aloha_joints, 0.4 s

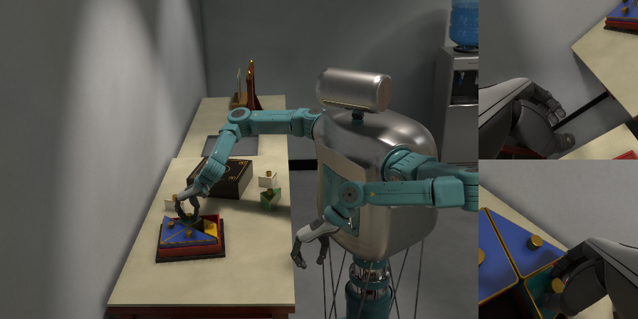R joints 93 55 -102 102 -136 80 -79, 552 -359 81, 0 -4 -100, 72 -69 3, 29, tips 15 24 124, 22 67 125, 4 69 125. L joints -13 110 24 136 78 -48 44, 421 270 226, 0 0 -100, -94 35 0, 28, tips 15 -25 124, 21 -68 125, 4 -68 125. Torso joints 279. Base. Camera 1022 1224 1032, -36 -84 -41, -90 42 -6
[-0.220, 1.915, 0.414, 2.377, 1.366, -0.837, 0.772, 0.29, 0.015, -0.025, 0.124, 0.021, -0.068, 0.125, 0.004, -0.068, 0.125, 1.622, 0.963, -1.783, 1.788, -2.378, 1.400, -1.385, 0.30, 0.015, 0.024, 0.124, 0.022, 0.067, 0.125, 0.004, 0.069, 0.125, 0.279, 0.000, 0.000, 0.000]

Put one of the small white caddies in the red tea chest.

[-0.221, 1.914, 0.413, 2.377, 1.365, -0.837, 0.772, 0.29, 0.015, -0.025, 0.124, 0.022, -0.068, 0.125, 0.004, -0.068, 0.125, 1.677, 0.987, -1.797, 1.806, -2.322, 1.391, -1.399, 0.35, 0.015, 0.022, 0.124, 0.021, 0.071, 0.125, 0.004, 0.071, 0.125, 0.279, 0.000, 0.000, 0.000]
